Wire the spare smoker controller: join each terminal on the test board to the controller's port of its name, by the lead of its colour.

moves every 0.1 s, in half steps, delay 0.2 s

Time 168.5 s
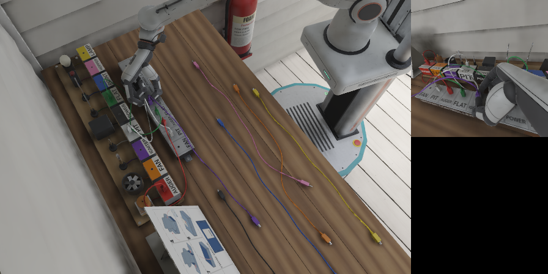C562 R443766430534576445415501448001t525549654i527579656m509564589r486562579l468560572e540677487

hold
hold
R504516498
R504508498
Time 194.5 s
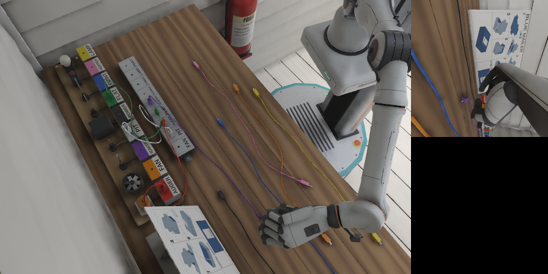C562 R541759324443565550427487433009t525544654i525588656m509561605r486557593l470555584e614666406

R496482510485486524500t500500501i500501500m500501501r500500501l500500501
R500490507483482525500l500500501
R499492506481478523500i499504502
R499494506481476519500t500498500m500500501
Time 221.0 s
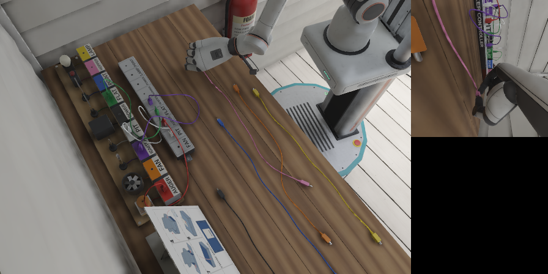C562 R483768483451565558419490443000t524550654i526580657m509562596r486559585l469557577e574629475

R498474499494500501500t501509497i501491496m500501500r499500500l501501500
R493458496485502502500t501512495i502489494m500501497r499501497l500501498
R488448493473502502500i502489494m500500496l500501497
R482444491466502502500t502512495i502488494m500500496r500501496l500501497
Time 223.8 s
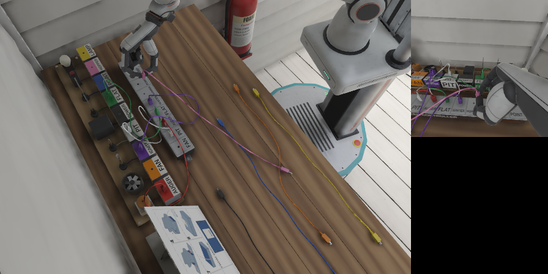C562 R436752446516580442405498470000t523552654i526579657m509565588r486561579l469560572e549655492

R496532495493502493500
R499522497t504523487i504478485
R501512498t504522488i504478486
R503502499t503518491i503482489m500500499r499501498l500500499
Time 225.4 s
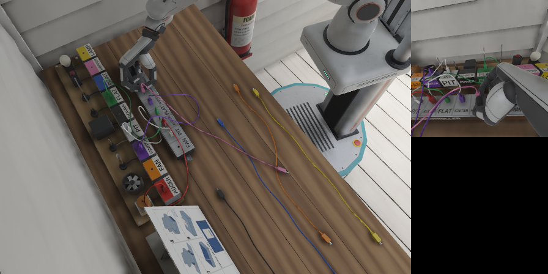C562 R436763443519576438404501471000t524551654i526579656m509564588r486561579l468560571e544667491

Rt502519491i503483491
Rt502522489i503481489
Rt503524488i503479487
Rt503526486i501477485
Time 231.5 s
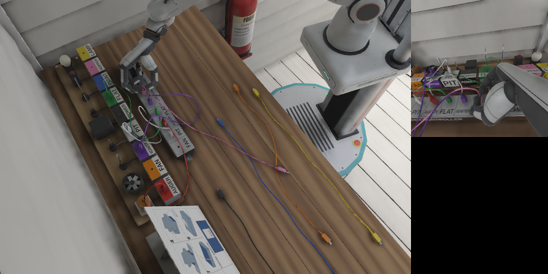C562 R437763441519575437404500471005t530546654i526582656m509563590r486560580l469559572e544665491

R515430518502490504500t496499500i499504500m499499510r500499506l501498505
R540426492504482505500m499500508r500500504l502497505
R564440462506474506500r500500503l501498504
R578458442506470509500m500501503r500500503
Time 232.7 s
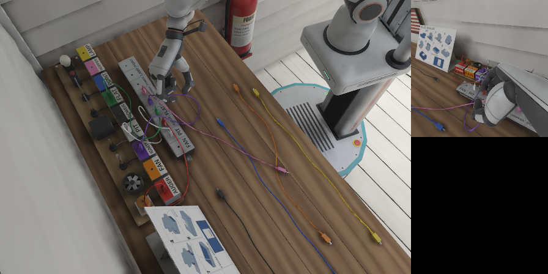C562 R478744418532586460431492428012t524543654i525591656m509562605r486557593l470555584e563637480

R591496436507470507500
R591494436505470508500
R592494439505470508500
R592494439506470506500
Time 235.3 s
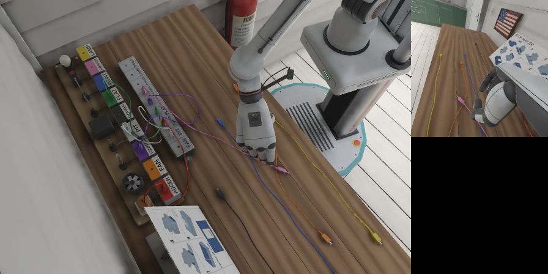C562 R543742373529596499498499400012t524543654i525591656m509562605r486557593l470555584e587624460

B528465500
B523471500
B513483500
hold
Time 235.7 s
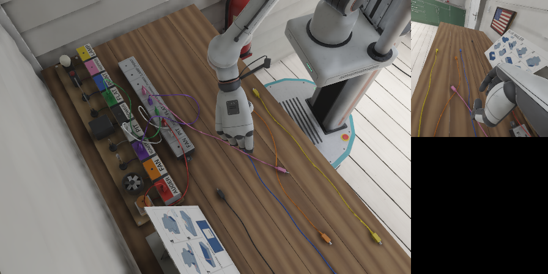C562 R527742384529596498497499400012t524543654i525591656m509562605r486557593l470555584e571624469

hold
hold
hold
hold
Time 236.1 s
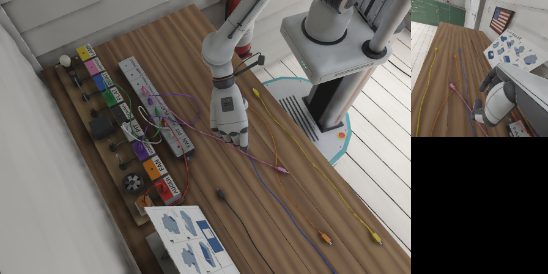C562 R526742384529596499498499400012t524543654i525591656m509562605r486557593l470555584e571624470

hold
hold
R508502498t500502500i500498500
R519508493i500498499
R538520484499502497500t501507498i501493497m500500497r500500497l501501498
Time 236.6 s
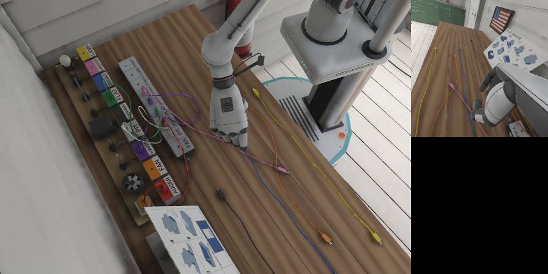C562 R526742384529596498497499400012t524543654i525591656m509562605r486557593l470555584e570624470

R552530476499508494500t500499500i500499500m500500501r500500501l501500500
R555534475497516489500t501505498i501494498m500500498r500500499l500500499
R553536479494524482500t500498501i500501501m500501502r500500502l500500502
R549540481493528481500t500502500i500497500m500501500r500500499l500501500
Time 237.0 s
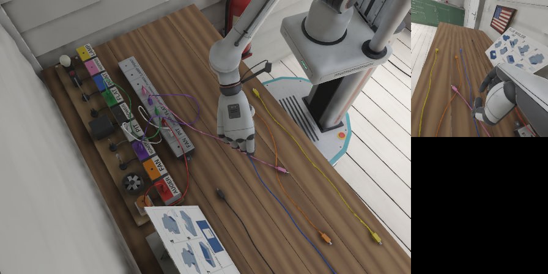C562 R535747379532595497493499400007t525546653i525587655m509561604r486557593l470556583e572624467

R548544480494528480500t499498502i499502502m500500502r500500501l500500501
R542546481494526480500m500500501
R537548485494526482500
R530542490495522485500t500499500
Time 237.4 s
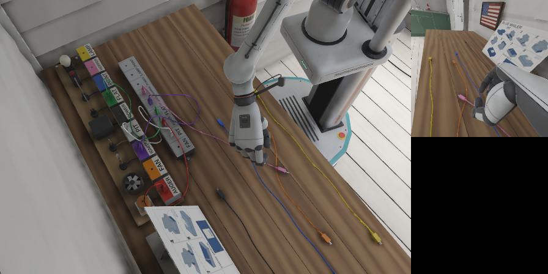C562 R547758372546587484471498404007t524546655i525587657m509562605r486557593l470556584e571627463

R520532494496514491500
R511518497498508496500
R507510500
R504502500
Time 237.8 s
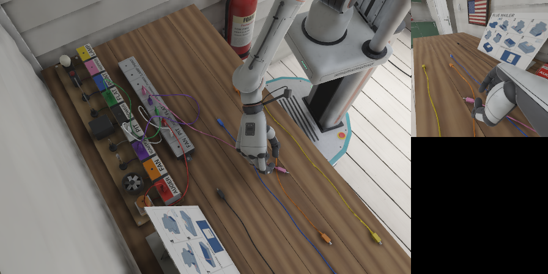C562 R552765370550583477460498408008t524546655i525588657m509562605r486557594l469555584e569630459

hold
R501498503
hold
R502500501
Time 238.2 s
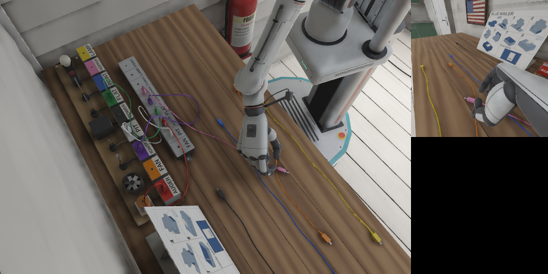C562 R553766369550583476460498408008t524546655i525588657m509562605r486557594l469555584e569630458

R511506497
R523514493
R538524488
R545530483498502499500
R535534489
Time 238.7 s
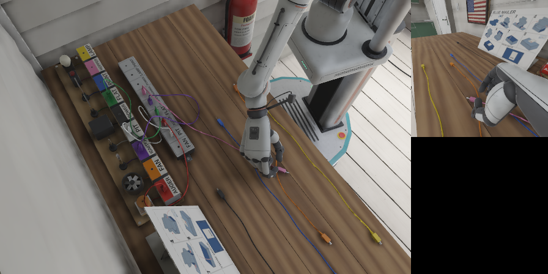C562 R557770367550583477460498408008t524546655i525588657m509562605r486557594l469555584e570632455

R518534497
R497522505
R485510509
R485506509
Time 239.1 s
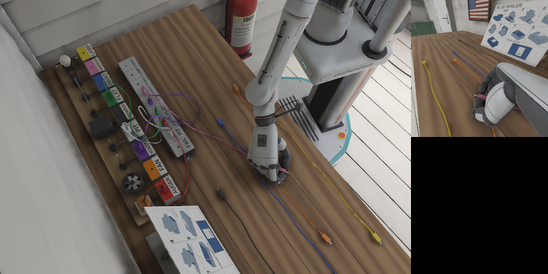C562 R562776365551583476459498409007t526546654i525587656m509562605r486557594l469555584e569635451

R490506508
Rt497499501i500502501
hold
Rt496499501l501500500
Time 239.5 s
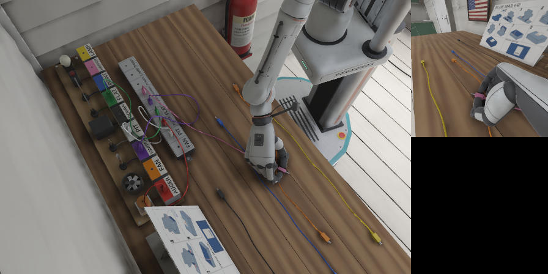C562 R560776366550583475459498409007t527546654i525587656m509562605r486557594l470555584e568636451

Rt495498501i499502501
Rt496501501i499499501
Rt497504501i500496501
Rt498504501
Rt498504500i501495500
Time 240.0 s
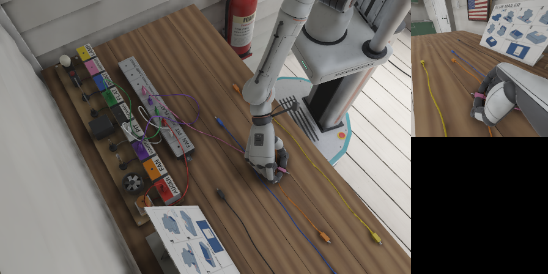C562 R560776366550583476459498409006t526547654i525587656m509562605r486557594l470556585e568636451

Rt498503500i501495500
hold
Rt497498500i499500500
Rt498501499i500498499m500500499r500500499l500500499
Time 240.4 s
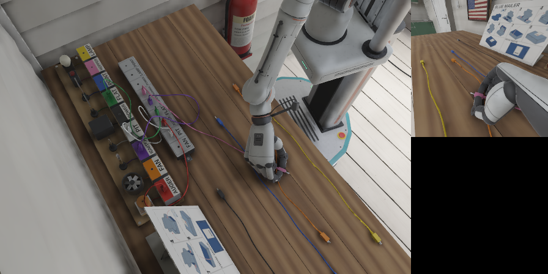C562 R559776367550583476459498409000t527550654i526581656m509562605r486557594l470556585e568636451

R501504503t498503499i500497499m500499495r500500496l500500496
R501498503l501500496
R501490503m500500495r499500496l501501496
R501476503i501497499m500500495r499500496l501501496
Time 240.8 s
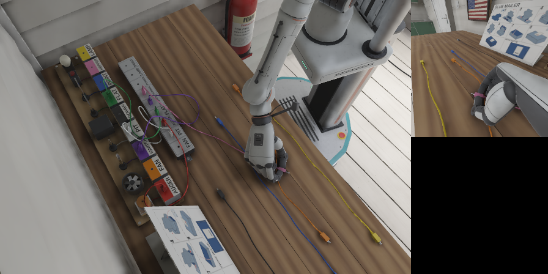C562 R559776366550583476459498409000t527550654i526580656m509561602r486557591l470556582e568636451

R499466502i500498499r500500496
R499472502t500502500m500501497r500501497l500501497
R501482503r500502498l500501499
R501490503m500501500
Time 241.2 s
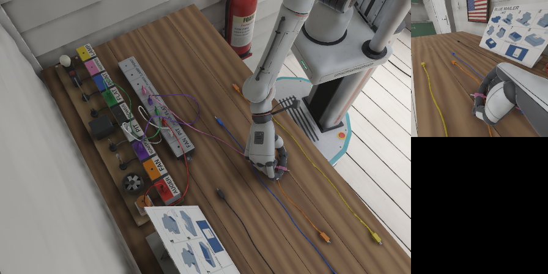C562 R559771366550583475459498409000t525550654i526580656m509561596r486557586l470557577e570632454

Rr500501500l500500501
hold
hold
R499484502499500502500t500505498i501495498m500500501r500500501
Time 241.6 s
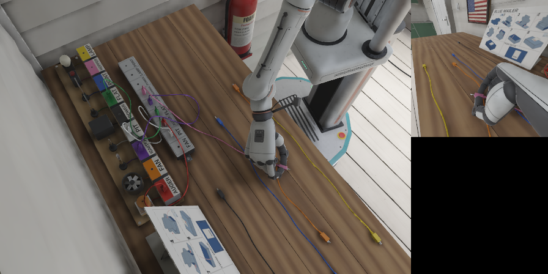C562 R559770366550583476459498409000t525550655i526580656m509562596r486559585l469558577e570632455

R494466501501500503500t501509496i502491496m500500499r499500499l501500499
R482440503502498508500t501512494i502489494m500501497r499501497l501501498
R468420502502498513500t501514493i502487492m500500496r500501496l500501497
R458408500501496517500t502516492i503484491m500500496r500501496l500501497
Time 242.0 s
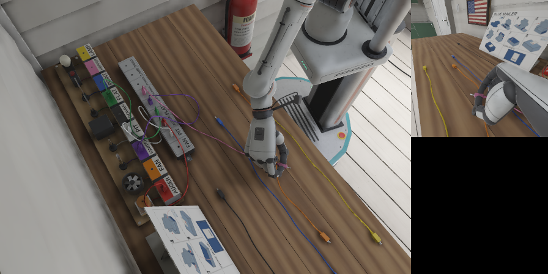C562 R557763367548584476460497409000t525551654i526579656m509563595r486559584l470558576e573628459

R451408500505496519500t502518491i504482490m500501497r500501497l500501497
R437414499504496521500t502521489i504480488m500501497r499502498
R426426499504496521500t503523488i505478486
R414446499505496519500r500501499
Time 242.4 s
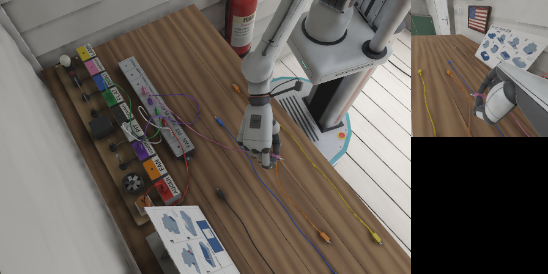C562 R545744366536591479462493408000t524552654i526579657m509564590r486560580l469559573e580620469

R405464498505496519500t503523487
R401480498504496521500t503524486i505476484
R400488499504496521500
R398494501503496523500
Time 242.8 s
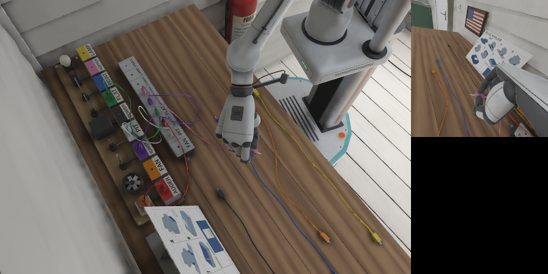C562 R524736366523596483466491406000t524552654i526579657m509564589r486561580l469559572e577621470

R400496499501496522500
R400498499502498520500
R398498501503498523500
R398496501503498523500
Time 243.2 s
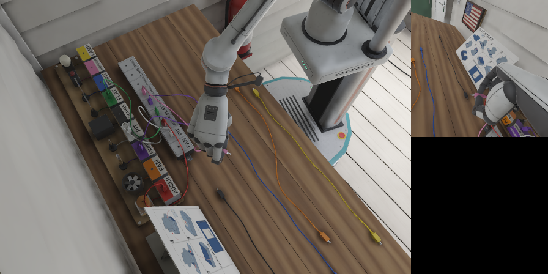C562 R497736366507599486471489405000t525552654i527579657m509564589r486561580l469559572e568626466

R399496504503498523500
R401498512503496523500
R404498523503496523500
R407496537501498522500
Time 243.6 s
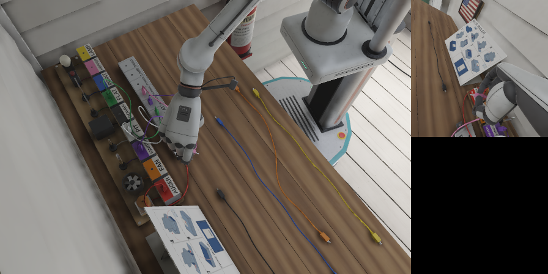C562 R474735368492599489476488404000t525552654i527579657m509564589r486561580l469559572e560633464

R410496551501498522500
R419496563503496523500
R428498571503496523500
R436498578503498523500
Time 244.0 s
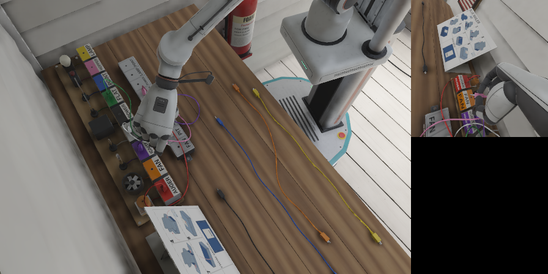C562 R456735378478597491480486403000t525552654i527579657m509564589r486561580l469559572e553637466

R438498582504498521500
R437498583504496521500t503522488i504478486
R439500584504496521500t503518491i503482489m500501498r499501498l500501499
R439498584504496521500t502514493i502485491m500501497r499501497l500501498
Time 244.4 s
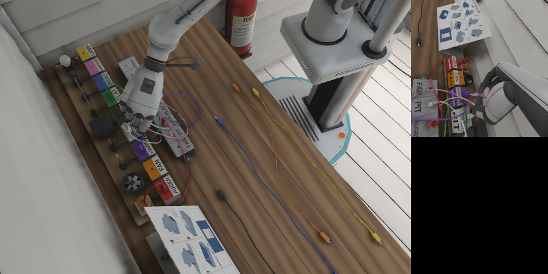C562 R439735397461592492486486402000t525552654i526579657m509564589r486561580l469559572e550636473

R440498583504498521500t502511495i502488494m500501498
R437498583504498521500i502489494m500500501r500501500l501500500
R439500584505496519500r500500501l501499501
R438498586504496521500t502512494i503488493
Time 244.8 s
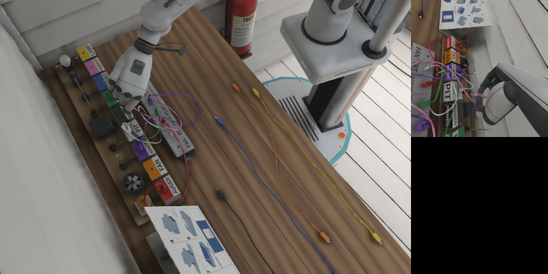C562 R426734413449586493490486401000t525552654i526579657m509565587r485562577l468561571e547637480

R439498584504498521500t502514493i503485492
R437498583504498521500t501512494i502488493
R437498583504498521500t501510495i501489494
R439500584504496521500t502513494i503487493
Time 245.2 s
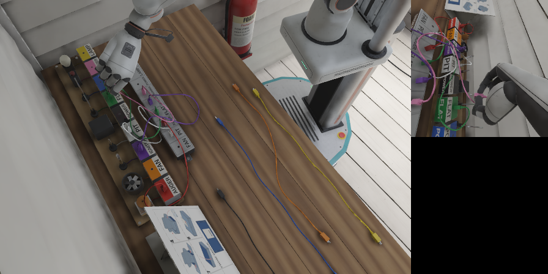C562 R410734435435576494495488401000t525552654i526579656m509564588r486561579l468560571e541641487

R439498584504496521500
R437502583504498521500
R438508582504498521500
R446520573504498521500i501487492
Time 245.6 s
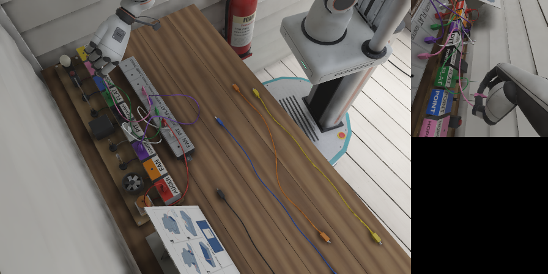C562 R397734451426567494499490400000t525552654i528579657m509564588r486561579l468560571e535648494

R454530563503498518500t502516492i502484490
R467542546502498513500t502518491i502482489l501500501
R479550530501500510500t503520489i502480487
R491546515t503523488i498478486
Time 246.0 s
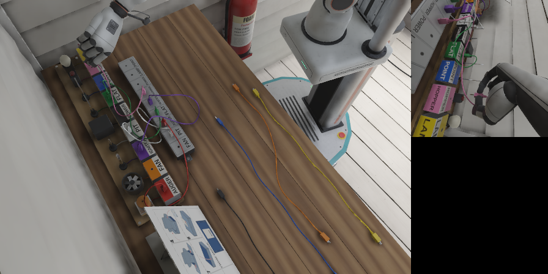C562 R386740465419558493503492400000t525552654i533578656m509564588r486561579l468560572e528659501

R498538508501500503500t503520489i500480487
R501522503t503517492i502483490l500500499
R502512501t503513494i502487493m500500499r500501498
R503502499t502510495i498489493r500501499
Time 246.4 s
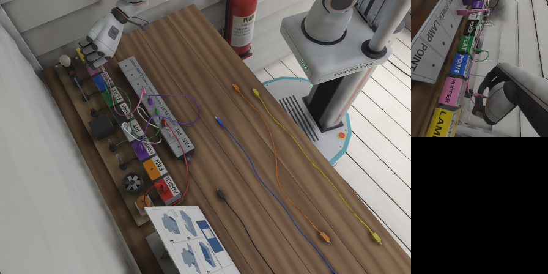C562 R384749467417555493503493400000t525552654i530579657m509564588r486561579l468560572e525665502

R503498499l501500500
Rm500500501r500500501l501500501
Rt503511495i502490494
hold
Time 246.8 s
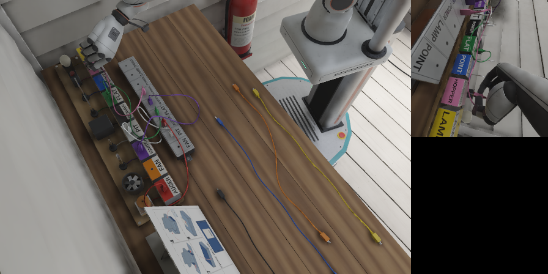C562 R384750467417555493503493400000t525551654i526579656m509564588r486562578l468560571e525665502

hold
R503498499
R504498498
hold
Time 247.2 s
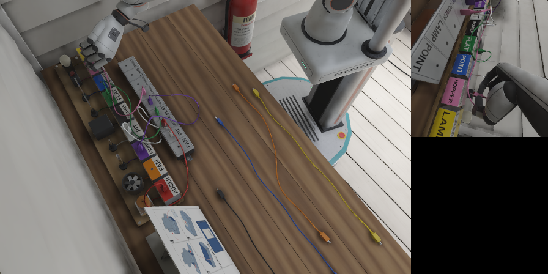C562 R384750467417555493503493400000t525551654i527579656m509564588r486562579l468560572e525665502

hold
R503496502
hold
R502500501
R503508499497500501500
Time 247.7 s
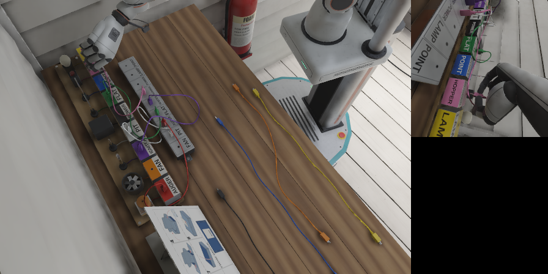C562 R384749467417555493503493400000t525551654i527579656m509564588r486562579l468560572e525665502

R503514499496500502500
R504518500493500503500
R504518500
R502516501497500501500
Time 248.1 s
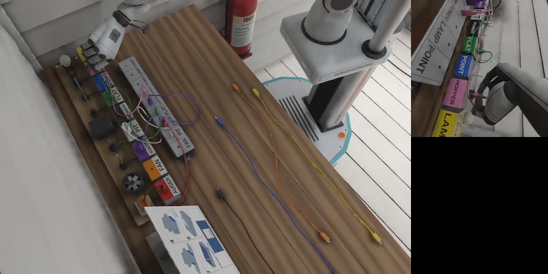C562 R384752467416554492503490401000t525551654i527579656m509564588r486562579l468560572e525667502

R503514499497500501500t503512495i501489494
R503514499t504515493i502486492
R503514499t504517492i502484491
R503514499t505520490i503481489
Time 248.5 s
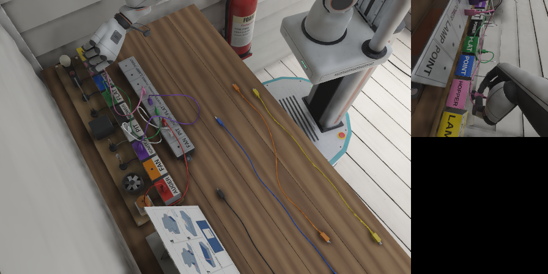C562 R384753467416553491503488401000t524552654i527579656m509564588r486562579l468560572e524668502

Rt505522489i504480488
Rt505525487i505477486
Rt505524487
hold
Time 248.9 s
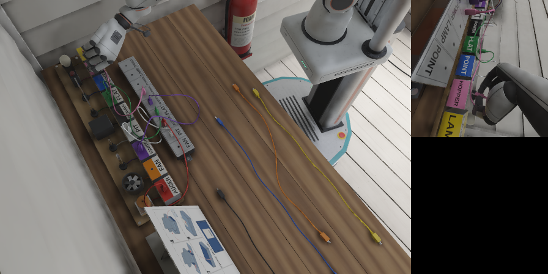C562 R384753467416553491503488401000t525552653i527579656m509564588r486562579l468560572e524668502

R503506499
R503500499
R503494499
R504490498
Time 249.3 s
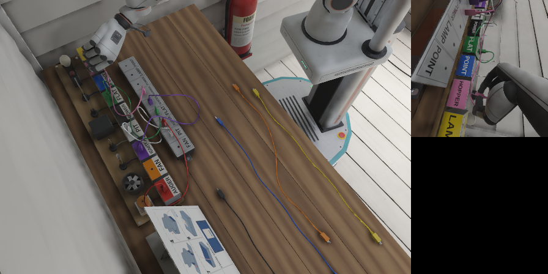C562 R384753467416554491503488401000t525552654i526579656m509564588r486562579l468560572e524668502

R503490499i505478486
Rt504520490i504482489m500500499r499500499l500500499
Rt503516492i503486492m500501497r499501498l500501498
R503496499t502511495i502490495m500501498
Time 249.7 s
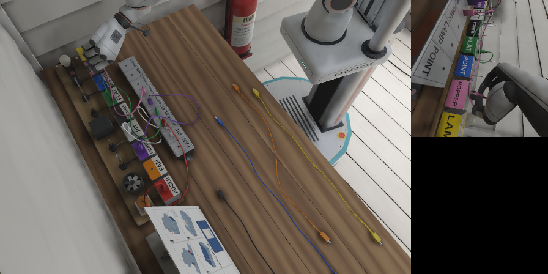C562 R384752467416554491503488401000t526552654i526579656m509564588r486562579l468560572e524667502

Rm499500500l501500500
R503498499503500499500m500499502r500499501l501499501
R503500499511500497500
R504502498518500494500
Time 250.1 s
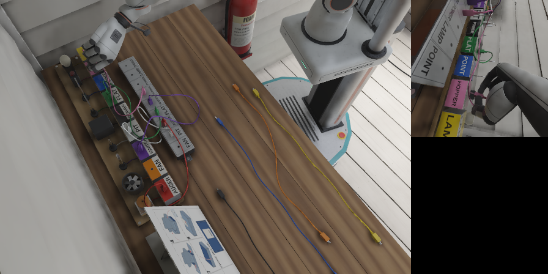C562 R384752467416554491503489401000t526551654i526579656m509565587r485562578l468560571e525667502

R504504498520500491500t502514493i502488493m500500501l501500501
R502506501516500493500t502516492i503485492
R502506501509500496500
R503506502
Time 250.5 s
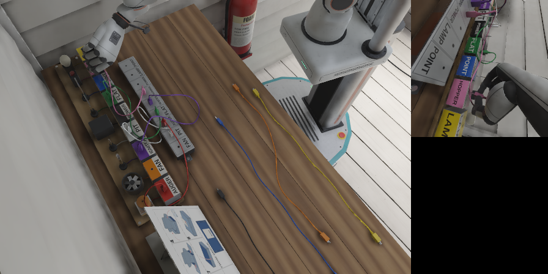C562 R385753467419558498503500400000t526552654i526579656m509564588r485561579l468560571e525666500

Rt503518491i503483490
Rt503521489i503480488
Rt504523487i505478486
Rt504525487i505477486
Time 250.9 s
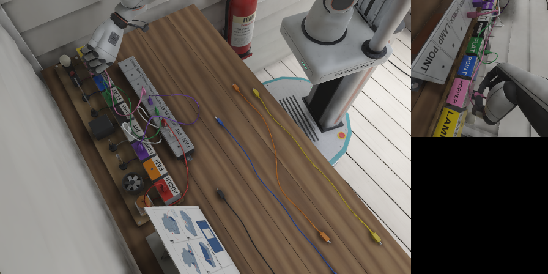C562 R385753467419559499503503400000t526552654i526579656m509564589r485561579l468560572e525665500

hold
R502502501
R502498501
R503492502
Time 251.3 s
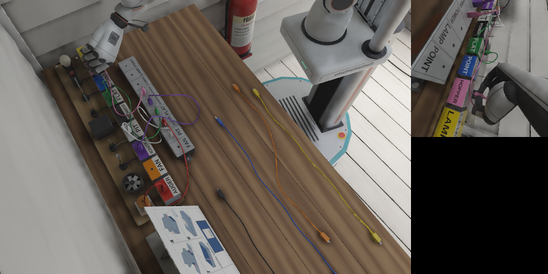C562 R385753467419559499503503400000t526552654i526579656m509564589r485561579l468560572e525665500

R503488502t503524486
R503488499t502520489i504481489m500500499
Rt502516492i503485492m500501497r500501498l500501499
Rt501511494i502489494
